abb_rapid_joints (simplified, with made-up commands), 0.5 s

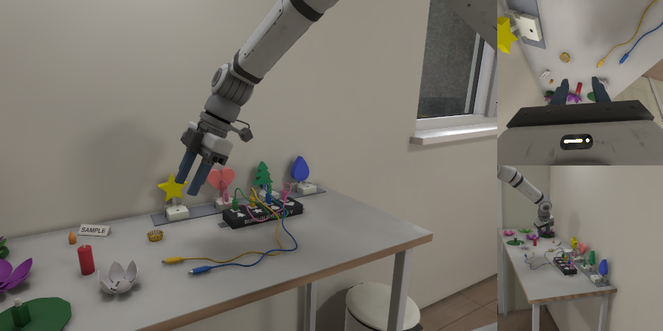R joints -28 35 91 34 43 70, 582 380 146, 5 46 -89, -90 -37 -24, 44. Torso joints 454. Camera -40 432 339, 93 -28 -25, -29 -96 -2
MoveAbsJ [-28.5,34.8,91.2,34.2,42.8,69.7], v10, fine, tool0;
g_MoveTo 44.3;
Set_torso [454.3];

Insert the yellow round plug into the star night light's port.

MoveAbsJ [-29.4,39.1,104.8,77.3,37.5,50.5], v400, fine, tool0;
